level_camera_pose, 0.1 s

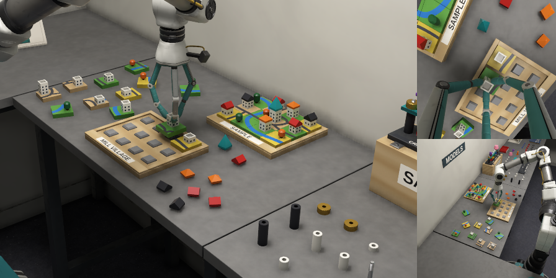R -77 762 1506, 0 100 0, -77 0 -64, 20, tips 0 -15 199, 15 9 199, -15 8 200. Base. Camera 833, 1 48 88, 100 -1 0
R481691626500600500423500436020t500500500i500500500m500500500 B500500500

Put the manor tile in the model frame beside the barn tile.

R481691626498600498423498436006t500504499i491495497m509497497
